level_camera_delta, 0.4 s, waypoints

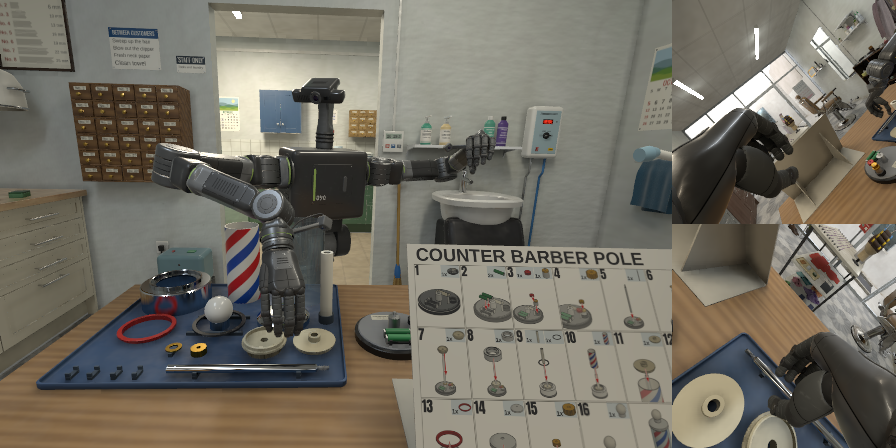R -75 313 550, 1 100 0, 30 -1 -95, 25, tips 15 25 124, 21 65 125, 4 65 125, -12 66 122, -28 68 109. L 388 32 941, -23 71 -66, 36 69 62, 16, tips 15 -31 124, 21 -62 125, 4 -62 126, -12 -62 122, -28 -65 109. Base. Camera 397, 0 22 98, 100 -2 0

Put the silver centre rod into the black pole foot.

R418505462501531500497t500504500i500500500m500499500r500501500l500501500 L500500500500500500501i500499500m500500500r500500500l500500500 B500500500
